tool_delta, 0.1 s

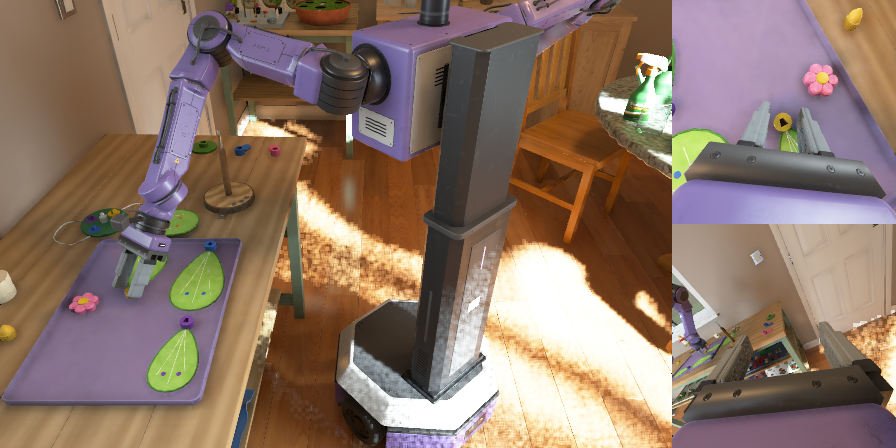R 313 514 1561, -99 7 10, 12 29 95, 94. L -431 698 770, -36 77 -52, -81 0 58, 39. Base. Camera 1507, -1 58 81, 100 1 0

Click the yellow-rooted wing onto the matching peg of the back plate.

R500500500 L496499503 B500500500
